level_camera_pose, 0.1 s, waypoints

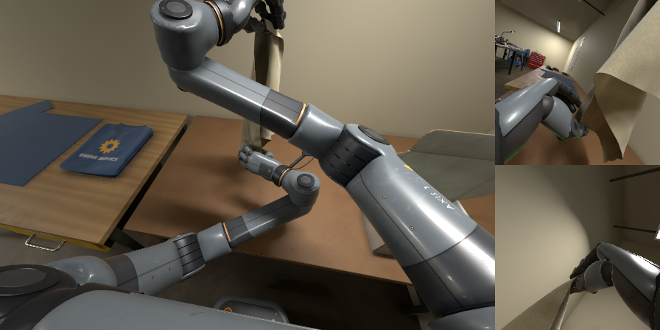R 49 94 492, 67 53 51, 32 -84 44, 0, tips 16 41 124, 24 52 125, 6 50 126, -13 48 121. L 23 426 442, -16 38 91, 96 28 5, 32, tips 17 -21 124, 26 -70 125, 6 -70 124, -15 -70 121. Base. Head 9 49. Camera 626, 0 75 66, 100 0 0
R512523373567553551532416544000t500500500i500500500m500500500r500500500 L506607360484538591596528505032t500500500i500500500m500500500r500500500 B500500500 E500500

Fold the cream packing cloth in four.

R512523373567553552532416544000t503520493i499489496m500492496 L507607360485539591596529504016t500493500i499511500m500508500r500508500 E503500
